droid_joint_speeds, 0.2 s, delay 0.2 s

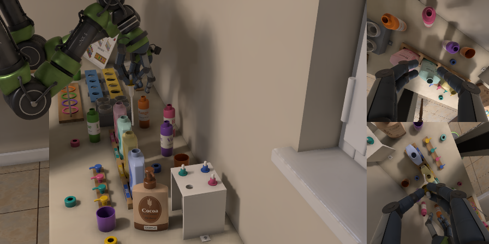R joints -19 9 128 -26 -111 -147, 459 -124 350, -10 5 -99, -87 48 11, 4, tips 0 -14 144, 12 6 146, -12 7 146. L joints -11 10 105 32 -89 132, 529 75 241, 0 0 -100, 41 -91 0, 37, tips 0 27 145, 12 -26 146, -12 -26 146. Torso joints 837. Base. Camera 281 -1305 812, 25 86 -45, 96 -27 0

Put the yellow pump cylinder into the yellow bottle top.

[-0.01, -0.01, -0.07, 0.03, 0.04, 0.02, 1.00, 0.000, 0.000, 0.000, 0.000, 0.000, 0.000, 0.000, 0.000, 0.000, 0.00, 0.00, 0.00, 0.00, 0.00, 0.00, 0.71, 0.000, 0.000, 0.000, 0.000, 0.000, 0.000, 0.000, 0.000, 0.000, 0.000, 0.000, 0.000, 0.00]
